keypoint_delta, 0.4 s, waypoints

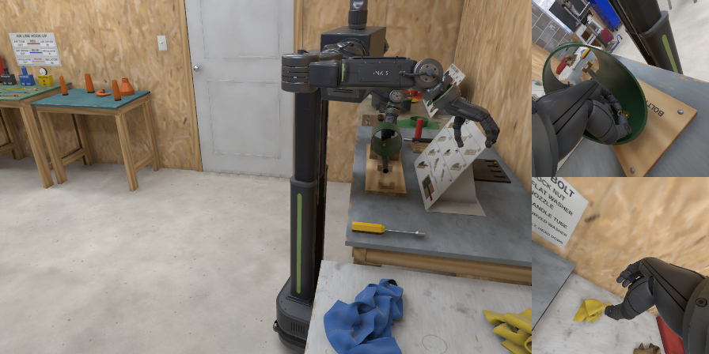R 489 343 876, 19 98 -9, 88 -21 -43, 45, tips 12 11 105, 18 67 105, 3 68 105, -11 68 102, -23 70 92. L 538 653 1720, 1 100 0, 47 -1 88, 1, tips 16 -29 90, 15 -49 91, 6 -37 57, -8 -34 52, -17 -33 47. Base. Camera 1595, -1 43 90, 100 3 0

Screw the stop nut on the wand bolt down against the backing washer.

R501500501504499497496501501t500500500m500500500r500500500 L499501502504500480491500516t500490495i502511494m500500496r500500497l500499497
